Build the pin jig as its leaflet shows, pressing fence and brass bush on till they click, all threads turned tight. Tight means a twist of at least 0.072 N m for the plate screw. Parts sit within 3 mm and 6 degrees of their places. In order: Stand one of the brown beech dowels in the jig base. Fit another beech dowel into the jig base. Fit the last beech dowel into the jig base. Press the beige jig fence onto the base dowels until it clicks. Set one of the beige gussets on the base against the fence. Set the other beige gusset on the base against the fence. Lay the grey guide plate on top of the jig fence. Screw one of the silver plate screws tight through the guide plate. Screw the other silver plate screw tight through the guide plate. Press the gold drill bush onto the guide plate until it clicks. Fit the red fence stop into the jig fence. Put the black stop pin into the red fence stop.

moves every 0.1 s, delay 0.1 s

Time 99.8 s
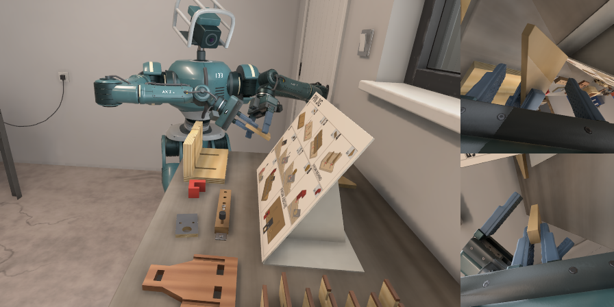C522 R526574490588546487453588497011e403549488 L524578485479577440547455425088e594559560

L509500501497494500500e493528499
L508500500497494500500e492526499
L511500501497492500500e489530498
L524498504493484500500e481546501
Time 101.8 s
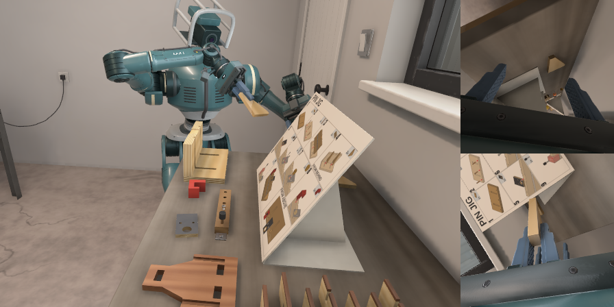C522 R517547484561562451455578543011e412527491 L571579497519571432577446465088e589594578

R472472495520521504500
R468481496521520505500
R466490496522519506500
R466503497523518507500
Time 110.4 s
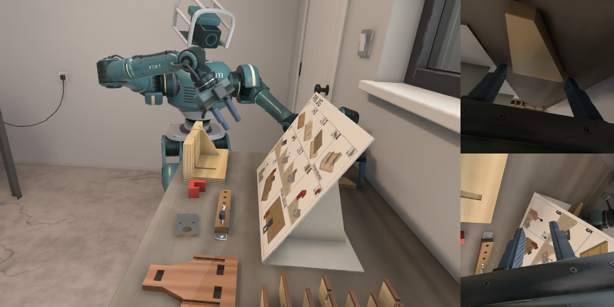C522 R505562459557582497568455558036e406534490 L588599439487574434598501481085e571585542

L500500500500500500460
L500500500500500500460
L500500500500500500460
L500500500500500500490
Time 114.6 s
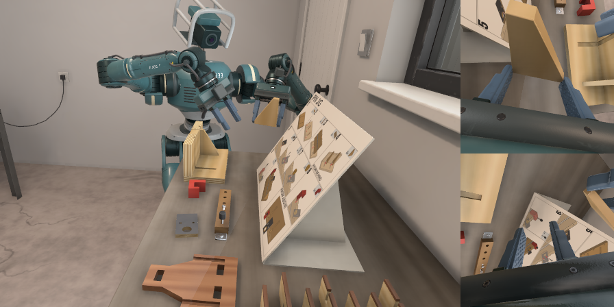C522 R505562459557582497568455558036e406534490 L529565475478581445407500537069e583568546

L495501495498523480500
L495501495497523479500
L495501494497524479500
L496501494497524479500
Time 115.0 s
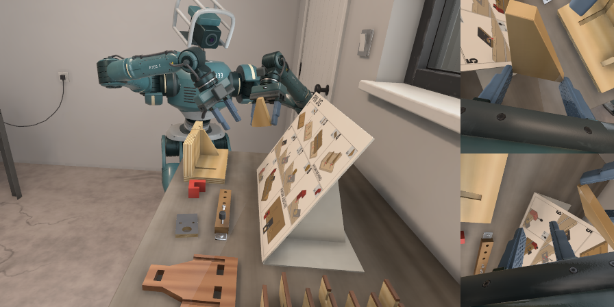C522 R505562459557582497568455558036e406534490 L527566473486584447430529566069e581563542

L496501494497523480500
L496500494497521481500
L496500495498518484500
R499499501 L497501497499514488500
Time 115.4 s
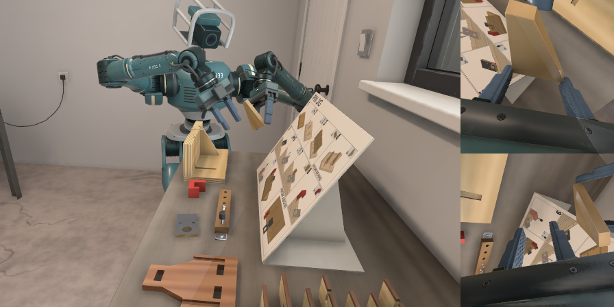C522 R505562459557582497568455558036e406534490 L525566470493584446469550581069e580559540

R492496505500504498500 L499500498499507494500
R484491511499509495500 L500500499499502498500
R478482518498512493500
R481475524498512492500 L500500501
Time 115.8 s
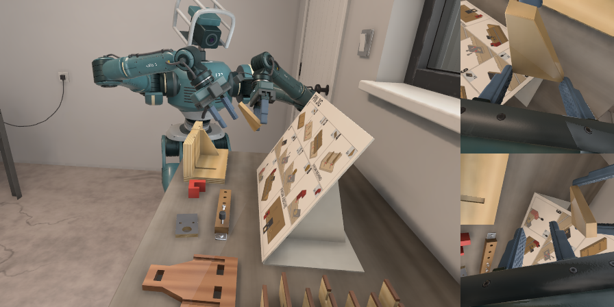C522 R502560462560580492570453554036e400533491 L524566469496583444485555582069e579558539

R500475525499507493500
R520479522500502495500e510486502
R528487516501499498500e520488499
R524494509501498499500e520493498
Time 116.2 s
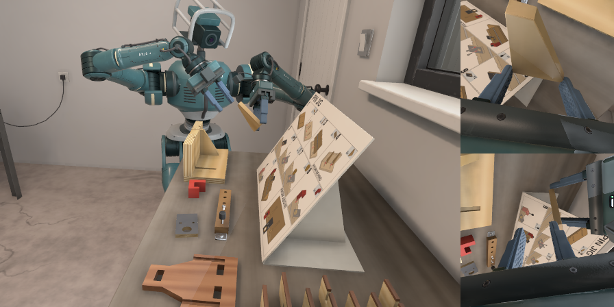C522 R502550472566573483571447547036e394528494 L524566469496583444485555582069e579558539

R513498503
R504500501
R500500500
hold
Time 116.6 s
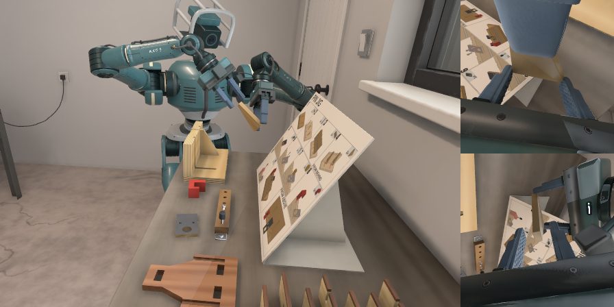C522 R508549474567573485569446548036e399526493 L524566469496583444485555582069e579558539

hold
hold
hold
R499500499
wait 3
R505506499500499498500
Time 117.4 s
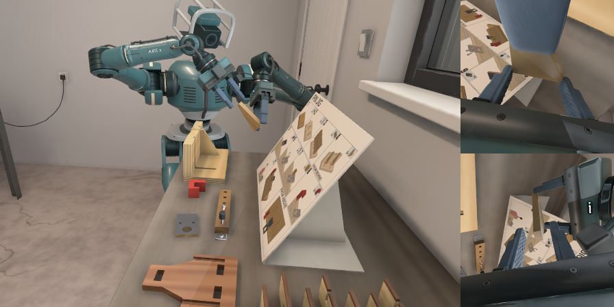C522 R508549474567573485569446548036e399526493 L524566469496583444485555582069e579558539

R509512499501497496500
R511514499
R511511498
R511510498
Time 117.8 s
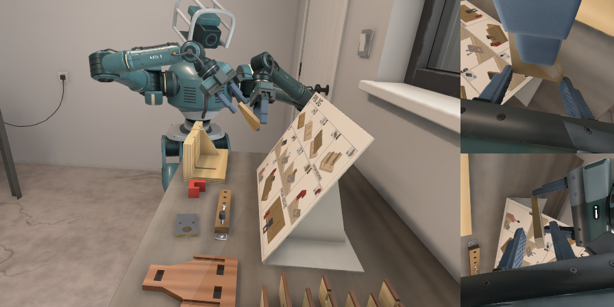C522 R512553473570571488566443549036e401530492 L524566469496583444485555582069e579558539

R509510499
R505507499
R502502500
hold
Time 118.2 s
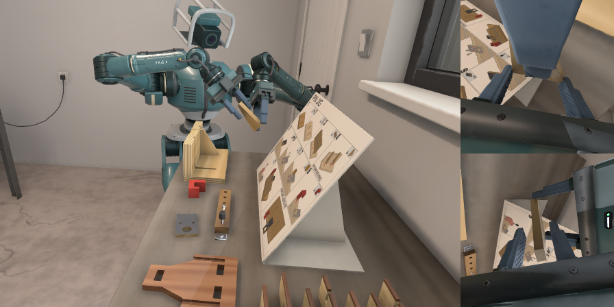C522 R515557472570571487566443549036e403531491 L524566469496583444485555582069e579558539

R500499500500500500464
hold
hold
hold
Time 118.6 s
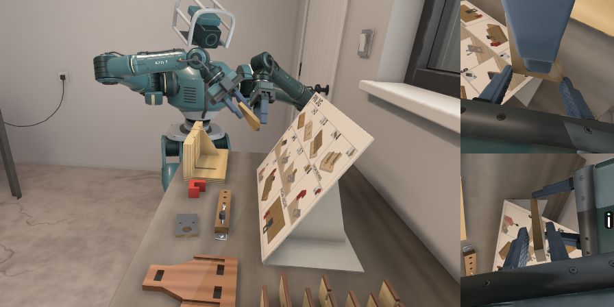C522 R515556472570571487566443549022e403531491 L524566469496583444485555582069e579558539

hold
hold
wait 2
L500500500500500500519
hold
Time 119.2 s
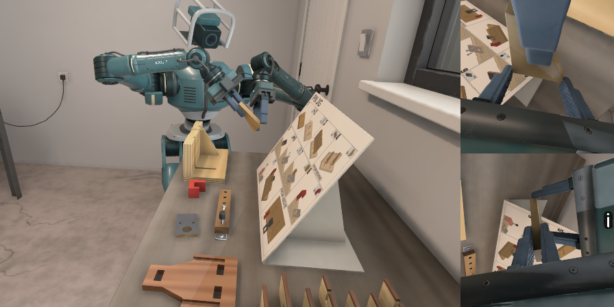C522 R515556472570570488566443549011e403531491 L524566469496583444485555582069e579558539

hold
hold
hold
hold
L500494504
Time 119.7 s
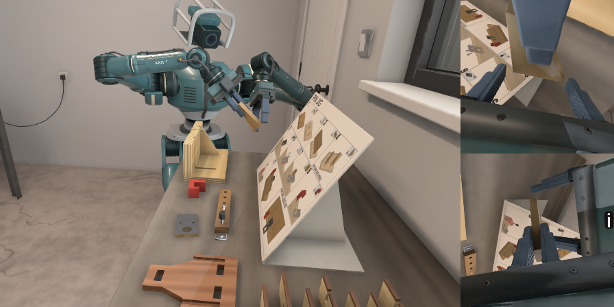C522 R515556472570571487566443549011e403531491 L524566469496583444485555582088e579558539

L500484510
L500481517501499502500
L501486523501496505500e510490510
R500497498500504500500 L501500528502491511500e515493518
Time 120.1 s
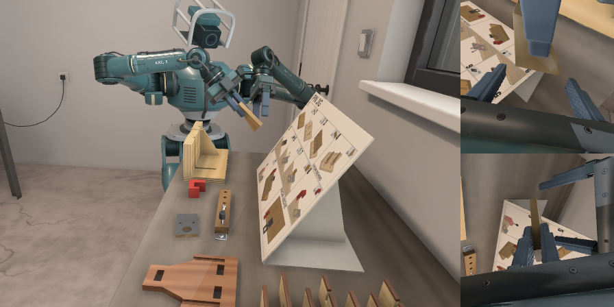C522 R515556472570571487566443549011e403531491 L524561473495583445484554583088e580556540

R499491495501511500500 L500516535505485518500e519507525
R497485492502519500500 L499527539506482523500
R495482489503525500500 L499532539506481524500
R493479487505529499500 L499533539507480523500
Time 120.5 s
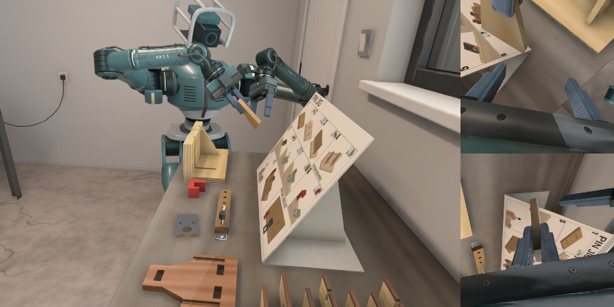C522 R514552470566571475575442533011e404523493 L525568490483585449451538579088e591562554

R491478486507530498500e506475513 L498534539509479521500
R489479486508530497500 L498535538510478520500
R486480486510529496500 L498536536510478520500
R484482487512528495500 L501538528510478519500
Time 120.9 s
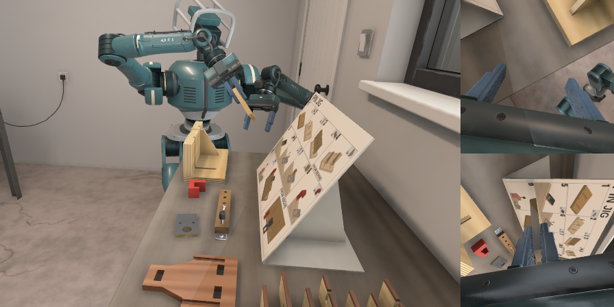C522 R509543464553573456578438491011e407514498 L525583507472584454421507561088e597570573

R483486487513528494500 L505542516511476517500
R481490487515527494500e500491505 L507546508512475515500
R479495488518524495500e499495503 L507551509512475514500
R479500490520523495500e498499501 L505555511510474512500
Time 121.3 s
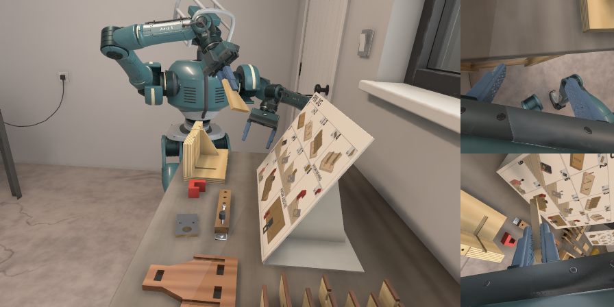C522 R503538459542577453563438454011e407511500 L527599513467584458408480532088e599573585

R479505491520523496500 L503558512509473509500
R479509492521522498500 L501557514508472507500
R481513494522521499500 L499553518508471507500
R482516495522521500500 L503545520507470506500
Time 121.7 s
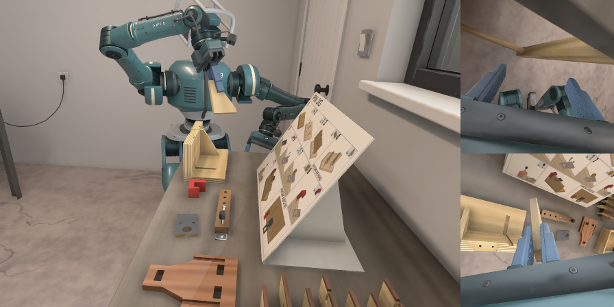C522 R493539456533588466537454419011e407511499 L529624518471586458407463490088e598579595

R483518496522521503500 L513537519505469503500
R485518498521520505500 L522531515503469502500
R487518499519518506500 L528529512503468501500
R490519499515513505500 L533526511501468501500
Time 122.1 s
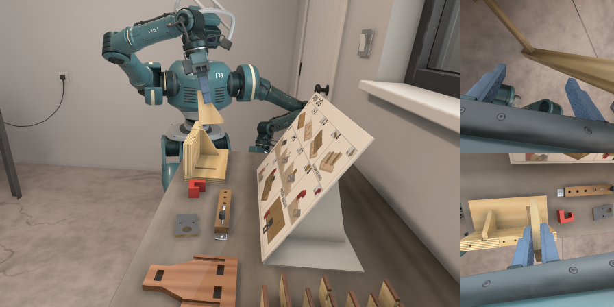C522 R486547454524596488508486401011e410515497 L534642526484588456425460447088e596583602

R495521499508507503500e503506497 L537521513499468500500
R498517500 L540516518497469499500
R499507500 L542511521496470499500
L538508520496473499500
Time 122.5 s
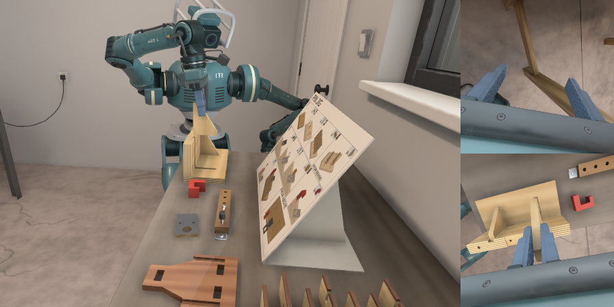C522 R483555454518598499496500400011e412518495 L552653533508588454463459416088e597578612

L530506516497479499500
L519503511498486499500
L508501505
hold
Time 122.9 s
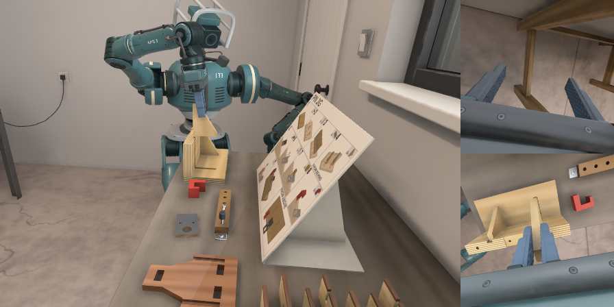C522 R483555454519598499496500400011e412518495 L564655538521587454486456411088e598574614

hold
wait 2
R502502501500500501500
R503505502501499503500
R502506501
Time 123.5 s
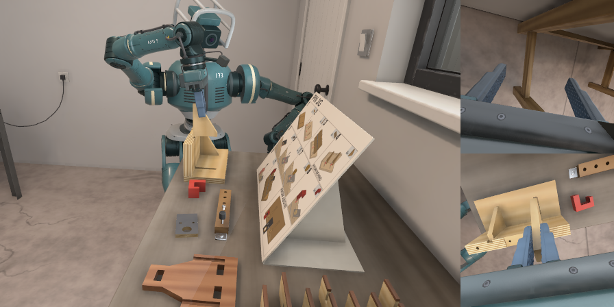C522 R483555454518598499496500400011e412518495 L564655539521586455486457411088e598574614

R500506500
R499507500 L500500500
R500507500
R500505500
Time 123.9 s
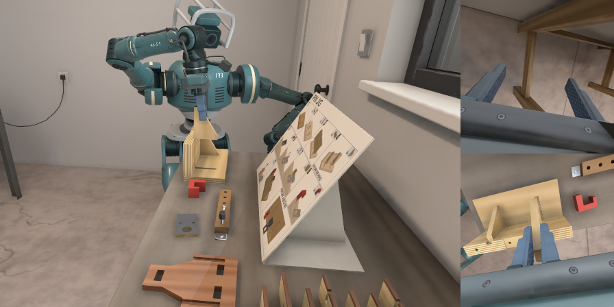C522 R484558454516599500497501400011e413519494 L564655538521586454486456411088e597574614

hold
hold
hold
R500511500
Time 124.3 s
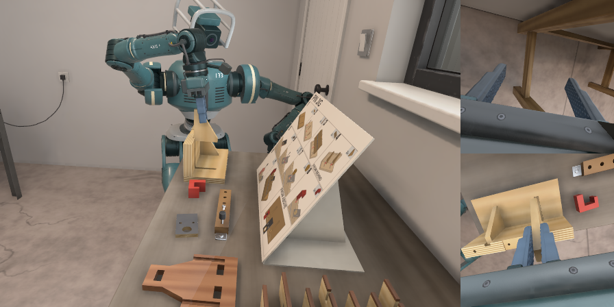C522 R484559454516599500497501400011e413520494 L564655539521586454486456411088e598574614

R500522500
R500528500
R500529500
R500529500
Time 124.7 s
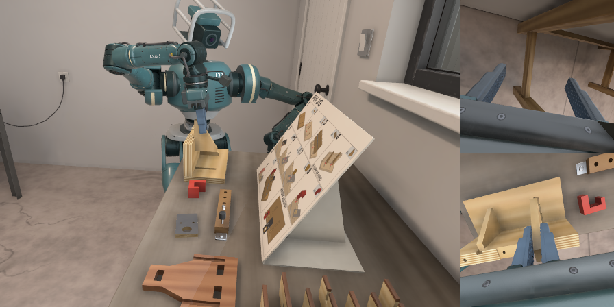C522 R484569454516599500497501400011e411523493 L564655539521586455486457411088e598574614

R500527500e497508497
R499520500
R499514500
R499512500
